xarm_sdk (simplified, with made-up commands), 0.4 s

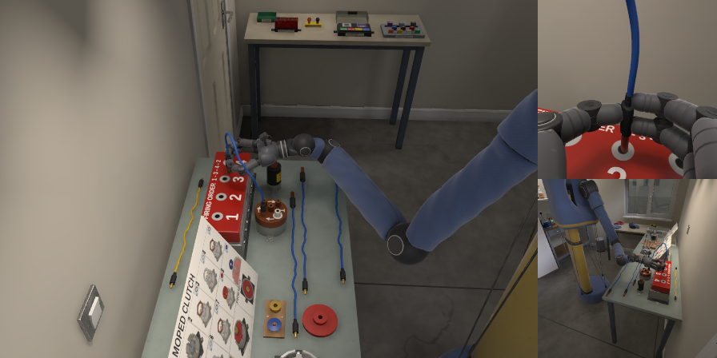R 228 -1092 221, 65 -74 -16, -74 -66 6, 6, tips 0 -15 157, 15 13 159, -15 14 159. Base. Camera 1105 -270 1193, -60 -44 -66, -59 81 -1
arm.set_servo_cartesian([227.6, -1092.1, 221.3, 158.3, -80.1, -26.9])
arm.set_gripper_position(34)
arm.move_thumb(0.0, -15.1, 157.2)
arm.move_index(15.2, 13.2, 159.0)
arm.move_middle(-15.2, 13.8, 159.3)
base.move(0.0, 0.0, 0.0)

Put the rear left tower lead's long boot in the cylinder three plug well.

arm.set_servo_cartesian([244.2, -1106.6, 217.1, 161.3, -80.1, -28.8])
arm.set_gripper_position(0)
arm.move_thumb(0.0, 5.8, 143.7)
arm.move_index(15.2, -4.7, 149.3)
arm.move_middle(-15.2, -5.0, 148.8)
base.move(0.0, -0.1, 0.0)
